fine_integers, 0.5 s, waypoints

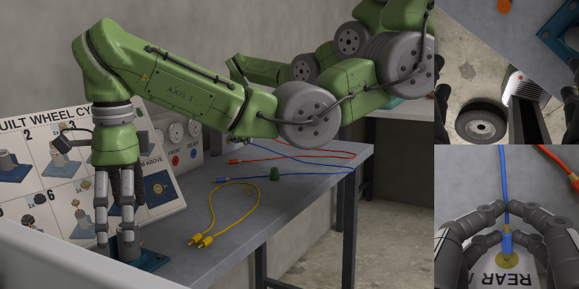R 512 -531 59, -2 -3 -100, 37 93 -3, 0, tips 19 -7 148, 18 8 148, -18 12 145, -18 -12 145. L 536 377 168, 0 0 -100, 28 -96 0, 126, tips 18 74 147, 18 -74 147, -18 -74 147, -18 74 147. Base. Camera 235 976 453, 23 -94 -26, -97 -23 -4
51219,-53122,5929,-5851,-30724,492,0,1893,-746,14778,1842,804,14825,-1842,1223,14500,-1842,-1224,14500,53600,37673,16839,31101,4420,-27,12610,1842,7400,14657,1842,-7407,14654,-1842,-7407,14654,-1842,7408,14654,0,0,0

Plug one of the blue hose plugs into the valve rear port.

52809,-53779,6129,-5770,-30636,346,0,1886,2111,13109,1842,-3085,12238,-1842,-1747,12825,-1842,1731,12816,53586,37660,16855,31153,4199,1,12610,1842,7402,14656,1842,-7410,14652,-1842,-7410,14652,-1842,7410,14652,12,-10,12
